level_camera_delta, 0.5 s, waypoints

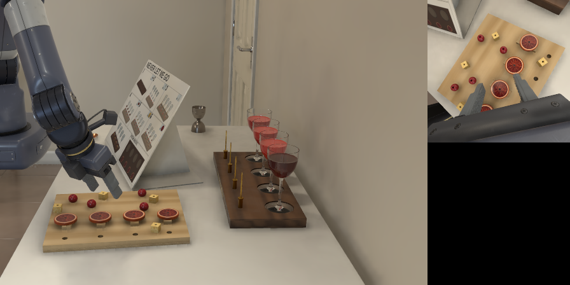R -218 434 1008, 28 87 41, 84 -1 -55, 58. Base. Camera 1348, 1 31 95, 100 -3 0

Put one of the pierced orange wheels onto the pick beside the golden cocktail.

R411531477500484501500 B500500500
